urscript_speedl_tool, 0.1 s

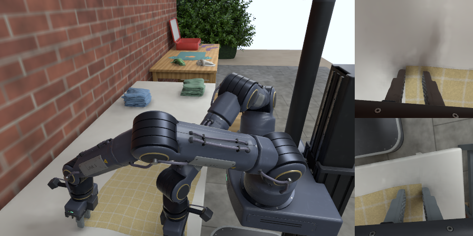R -11 643 444, 5 100 -1, -27 0 -96, 26. L -328 641 526, -17 98 4, 20 0 98, 26. Base. Camera 1457, -1 46 89, 100 3 0

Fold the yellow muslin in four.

speedl(in_tool([0.000, 0.000, 0.000, 0.00, 0.00, 0.00]), a=5) # right
rq_move(195) # right
speedl(in_tool([0.007, 0.007, 0.017, 0.00, 0.00, 0.00]), a=5) # left
rq_move(194) # left
set_base([0.000, 0.000, 0.00])
